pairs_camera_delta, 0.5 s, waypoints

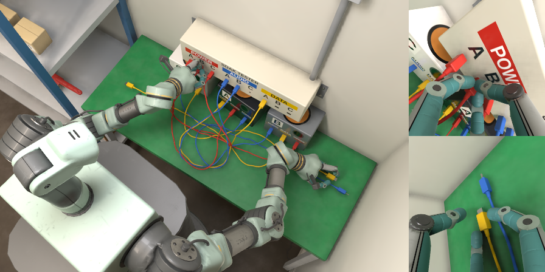R 439 137 1380, 83 32 46, -54 24 81, 35, tips 0 -26 146, 22 13 146, -22 13 146. L -19 -227 1333, 49 -48 73, 25 -72 -64, 3, tips 0 4 144, 11 -5 145, -12 -6 145. Base. Camera 1372, -3 -38 -93

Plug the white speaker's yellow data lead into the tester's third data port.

R: position x=+5 y=+4 z=+13 rotation rx=+0.0 ry=+0.2 rz=+0.5 grip=-13 thumb thumb_x=+0 thumb_y=+7 thumb_z=-2 index index_x=-8 index_y=-5 index_z=-3 middle middle_x=+8 middle_y=-4 middle_z=-3 | L: position x=+1 y=-3 z=+3 rotation rx=+0.4 ry=+0.0 rz=+0.0 grip=+4 thumb thumb_x=+0 thumb_y=-8 thumb_z=-4 index index_x=-26 index_y=+9 index_z=-18 middle middle_x=+26 middle_y=+9 middle_z=-17
